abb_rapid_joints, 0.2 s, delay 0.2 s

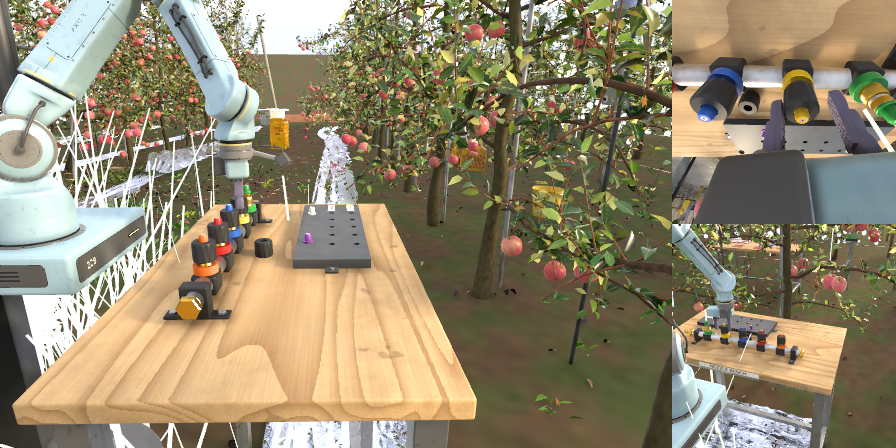R joints -38 33 -42 127 30 40 121, 455 31 941, 0 0 -100, -24 97 0, 44. Torso joints 546. Camera 638 -800 1155, 1 95 -30, 100 -1 0
MoveAbsJ [-37.7,32.9,-42.4,126.6,29.7,40.2,121.0], vmax, fine, tool0;
g_MoveTo 43.8;
Set_torso [545.9];

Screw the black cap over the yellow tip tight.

MoveAbsJ [-35.6,32.3,-40.0,126.1,27.8,39.5,115.1], vmax, fine, tool0;
